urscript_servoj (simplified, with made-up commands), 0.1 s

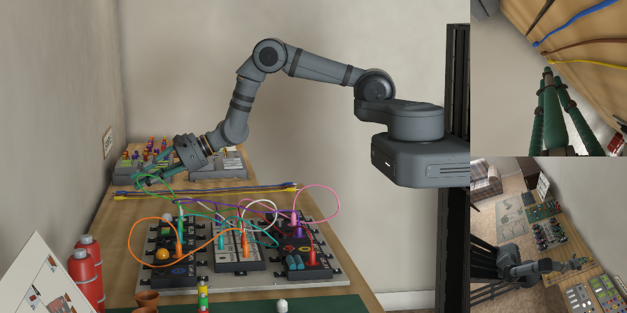R joints 65 -52 63 97 146 53 -97, 770 -217 53, 90 4 -43, -43 -2 -90, 23. Torso joints 712. Camera 596 1640 515, -5 -98 -21, -100 6 -3
servoj([1.1290, -0.9032, 1.1077, 1.6869, 2.5546, 0.9313, -1.6957])
rq_move(210)
set_torso([0.712])

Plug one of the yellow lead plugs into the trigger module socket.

servoj([1.1027, -0.9098, 1.1568, 1.6735, 2.6499, 0.9834, -1.7486])
